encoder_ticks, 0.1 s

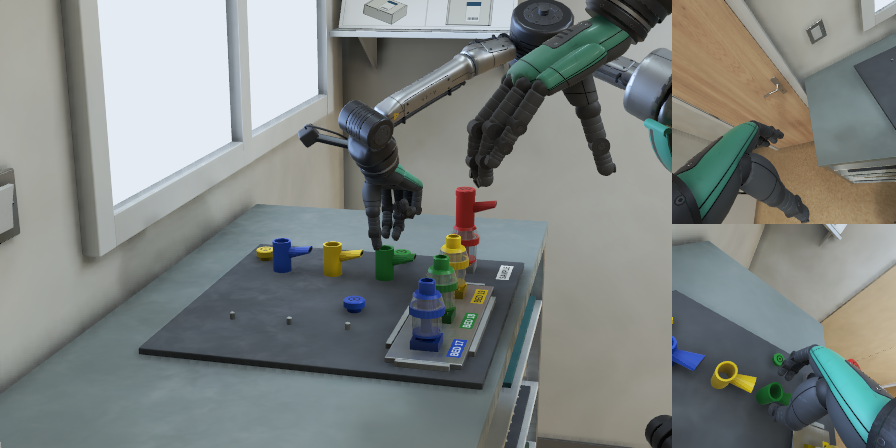R joints 127 45 -135 88 -85 103 -29, 487 -377 80, 0 0 -100, -49 -87 0, 42, tips 15 18 124, 24 75 125, 7 75 126, -10 40 66, -21 39 60. L joints 111 69 -59 116 87 -103 46, 421 266 336, -1 0 -100, -100 -3 1, 96, tips 15 12 123, 21 -106 124, 4 -106 125, -13 -107 122, -28 -104 102. Torso joints 262. Base. Camera 678 1174 553, -7 -96 -28, -100 8 -2
3488,2560,514,3048,1082,3215,1720,42,15,18,124,24,75,125,7,75,126,-10,40,66,-21,39,60,3311,2830,1371,3371,3036,872,2576,96,15,12,123,21,-106,124,4,-106,125,-13,-107,122,-28,-104,102,262,0,0,2048

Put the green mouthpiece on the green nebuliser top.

3469,2559,513,3051,1077,3199,1732,32,15,23,124,24,70,125,7,69,126,-10,40,67,-21,39,59,3311,2830,1372,3371,3037,872,2577,96,15,12,123,21,-106,124,4,-106,125,-13,-107,122,-28,-104,102,262,0,0,2048
